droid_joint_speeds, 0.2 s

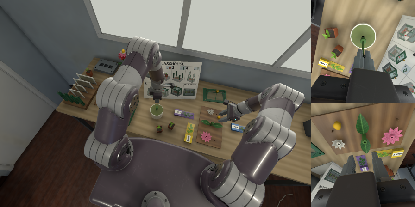R joints 23 69 12 73 31 38 39, 485 -288 964, 0 35 -94, -100 -2 0, 40. L joints -7 46 23 91 0 20 113, 458 139 1025, -1 0 -100, 96 28 -1, 5. Torso joints 936. Base. Camera 8 17 1795, 48 14 -87, 28 -96 0

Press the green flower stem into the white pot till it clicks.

[0.00, 0.00, 0.00, 0.00, 0.00, 0.00, 0.00, 0.57, 0.00, 0.09, 0.01, -0.06, 0.00, -0.04, 0.01, 1.00, 0.000, 0.000, 0.000, 0.00]
